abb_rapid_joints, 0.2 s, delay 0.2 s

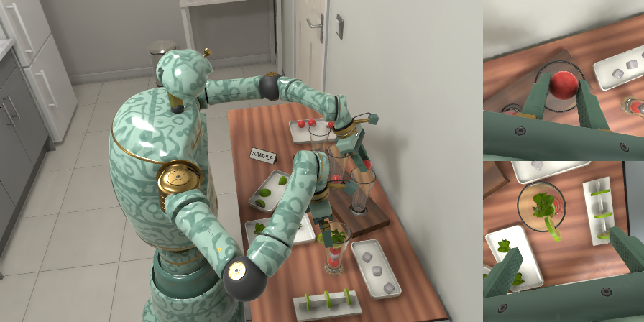R joints 92 67 -61 121 138 -130 -80, 441 -317 238, 18 1 -98, 0 -100 -1, 110. L joints 102 0 -80 65 97 -90 -118, 626 -87 227, 43 -25 -87, -50 -86 0, 33. Torso joints 285. Base. Camera 228 -1043 1083, 2 77 -64, 99 -9 -8
T_ROB_R: MoveAbsJ [91.6,67.4,-60.6,121.2,137.8,-130.5,-80.4], vmax, fine, tool0;
T_ROB_R: g_MoveTo 110.0;
T_ROB_L: MoveAbsJ [101.7,-0.2,-80.4,65.3,97.0,-89.7,-117.6], vmax, fine, tool0;
T_ROB_L: g_MoveTo 33.2;
Set_torso [285.3];
Set_base [0.0,0.0,0.0];

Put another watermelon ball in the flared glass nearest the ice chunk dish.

T_ROB_R: MoveAbsJ [91.5,67.4,-60.5,121.2,137.7,-130.4,-80.5], vmax, fine, tool0;
T_ROB_L: MoveAbsJ [101.1,-0.2,-80.6,65.5,95.7,-88.6,-117.6], vmax, fine, tool0;
T_ROB_L: g_MoveTo 31.1;
